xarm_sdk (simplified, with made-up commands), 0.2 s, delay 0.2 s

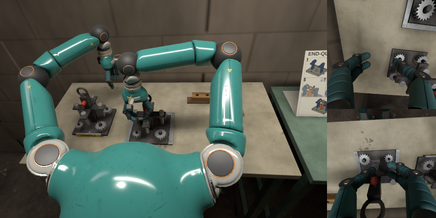R 342 35 1004, 0 1 -100, 1 100 1, 24, tips 0 -21 145, 12 21 147, -12 20 146. L 583 201 996, 0 1 -100, -100 -4 0, 50, tips 0 34 145, 12 -33 147, -12 -33 147. Base. Camera -199 -137 1571, 71 10 -70, 7 -100 -7
right.set_servo_cartesian([341.7, 34.6, 1004.0, 179.5, 0.2, 179.2])
right.set_gripper_position(165)
right.move_thumb(0.0, -21.2, 145.4)
right.move_index(11.5, 20.6, 146.9)
right.move_middle(-11.5, 20.2, 146.4)
left.set_servo_cartesian([582.6, 201.4, 995.5, 179.8, 0.3, -87.7])
left.set_gripper_position(337)
left.move_thumb(0.0, 34.2, 145.4)
left.move_index(11.5, -32.9, 146.7)
left.move_middle(-11.5, -32.8, 146.5)
base.move(0.0, 0.0, 0.0)

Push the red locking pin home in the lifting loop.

right.set_servo_cartesian([357.0, 36.2, 1004.0, 179.5, 0.0, 179.1])
right.set_gripper_position(167)
right.move_thumb(0.0, -21.3, 145.4)
right.move_index(11.5, 20.7, 146.9)
left.set_servo_cartesian([582.7, 201.2, 996.0, 179.8, 0.3, -87.7])
left.move_thumb(0.0, 34.3, 145.4)
left.move_index(11.5, -33.0, 146.6)
left.move_middle(-11.5, -32.9, 146.4)
